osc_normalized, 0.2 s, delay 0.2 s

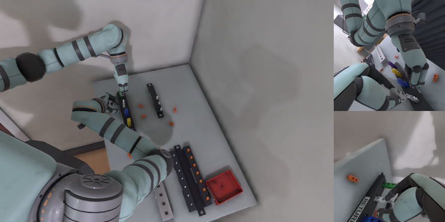R 447 -30 63, 37 -49 -79, 81 58 2, 10, tips 13 23 104, 13 56 105, 6 36 62. L 494 -31 121, 0 0 -100, 69 73 0, 5, tips 13 -27 104, 13 -51 105, 6 -38 53. Base. Camera 40 -359 865, 51 15 -85, 41 -91 9

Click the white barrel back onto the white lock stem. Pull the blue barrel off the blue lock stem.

[-0.028, -0.022, -0.016, -0.064, -0.029, 0.009, 0.75, 0.000, 0.000, 0.000, 0.000, 0.000, 0.000, 0.000, 0.000, 0.000, -0.015, -0.009, -0.029, 0.000, 0.000, 0.000, 1.00, 0.000, 0.000, 0.000, 0.000, 0.000, 0.000, 0.000, 0.000, 0.000, 0.000, 0.000, 0.000]
